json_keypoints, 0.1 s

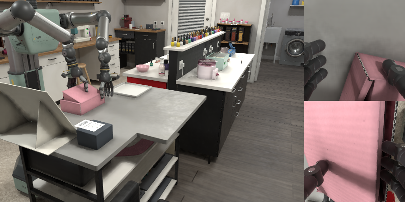R 485 -101 95, 25 1 -97, -97 -2 -25, 73, tips 0 -46 145, 23 44 147, 0 44 146, -23 44 147. L 585 10 48, 8 -16 -98, 24 -96 17, 79, tips 0 49 144, 23 -47 147, 0 -47 147, -23 -47 147. Base. Camera 1508 -1204 588, -41 84 -36, 90 44 1
{"right": {"points": [454.8, -101.5, 210.9, 530.0, -99.7, 106.6, 440.6, -101.4, 83.1], "thumb": [0.0, -45.9, 144.5], "index": [23.0, 44.3, 146.7], "middle": [0.0, 44.3, 146.4], "ring": [-23.0, 44.2, 146.5]}, "left": {"points": [576.0, 29.0, 165.8, 596.9, -37.1, 56.1, 573.7, 57.3, 39.2], "thumb": [0.0, 49.0, 144.4], "index": [23.0, -47.4, 146.6], "middle": [0.0, -47.4, 146.5], "ring": [-23.0, -46.9, 146.8]}, "base": [0.0, 0.0, 0.000]}

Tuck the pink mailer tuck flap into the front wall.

{"right": {"points": [466.1, -100.6, 213.3, 528.9, -99.2, 101.7, 440.5, -100.9, 87.8], "thumb": [0.0, -45.5, 144.8], "index": [23.0, 41.3, 146.7], "middle": [0.0, 42.4, 147.3], "ring": [-23.0, 42.8, 146.5]}, "left": {"points": [575.8, 29.0, 165.5, 596.4, -37.1, 55.9, 573.6, 57.1, 39.0], "thumb": [0.0, 49.0, 145.4], "index": [23.0, -48.0, 146.6], "middle": [0.0, -48.0, 146.5], "ring": [-23.0, -47.3, 146.8]}, "base": [0.1, 0.2, 0.000]}
